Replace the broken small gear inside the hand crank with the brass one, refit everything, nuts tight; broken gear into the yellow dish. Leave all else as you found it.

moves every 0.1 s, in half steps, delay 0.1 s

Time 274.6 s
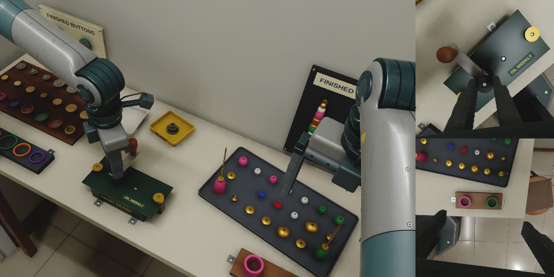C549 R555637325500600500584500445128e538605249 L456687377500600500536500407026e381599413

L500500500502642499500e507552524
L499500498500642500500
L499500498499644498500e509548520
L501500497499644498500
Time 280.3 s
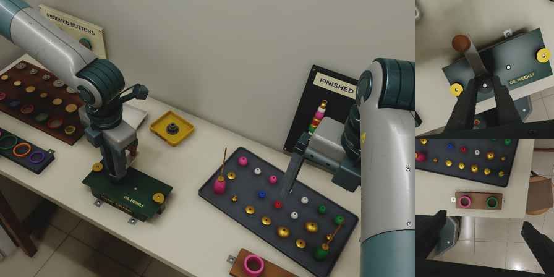C549 R555637325500600500584500445128e538605249 L456687377500600500568500427026e381596411

L499498498500638500500
L499498498502638499500e507548524
L499498498502640499500
L499498498500640500500e507546522
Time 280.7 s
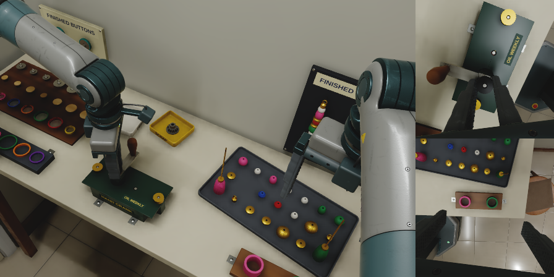C549 R555637325500600500584500445128e538605249 L456687377500600500492500400026e382605416

L499498498500640500500
L499498498499638498500
L499498498499638498500e506542515
L499498498499640498500
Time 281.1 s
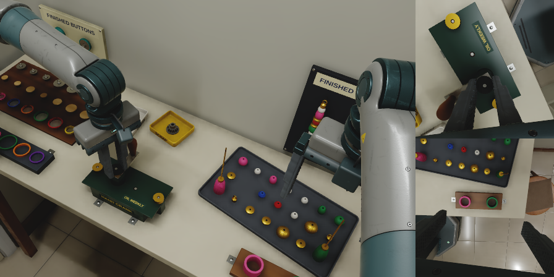C549 R555637325500600500584500445128e538605249 L456687378500600500421500439026e383614420

L498498497501640497500
L498498497501640497500
L498498497499638498500e510542510
L498498497500640500500
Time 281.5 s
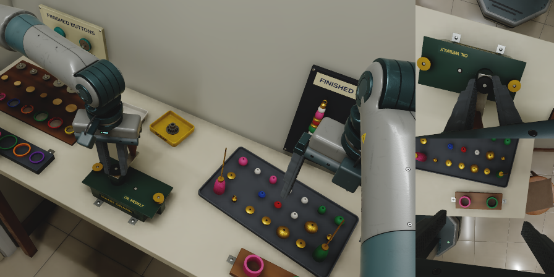C549 R555637325500600500584500445128e538605249 L456687378500600500400500507026e384621422

L498498497499640498500
L498498497499640498500e507536507
L496498498499634498500
L497498499500596500500
